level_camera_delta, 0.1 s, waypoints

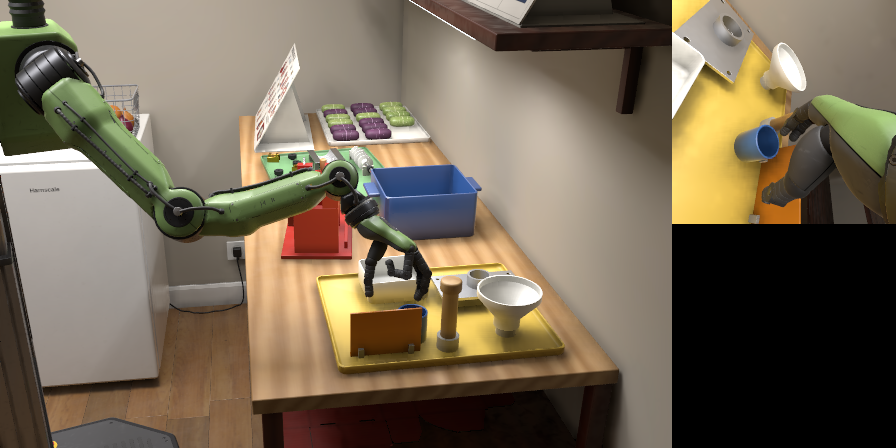R 100 660 1191, -5 92 -38, 98 -2 -17, 72, tips 15 3 125, 23 90 126, 6 91 125, -10 40 66. Base. Camera 763, 0 40 91, 100 1 0

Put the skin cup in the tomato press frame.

R533508498495485503500t500501500i500500500m500500500r500500499
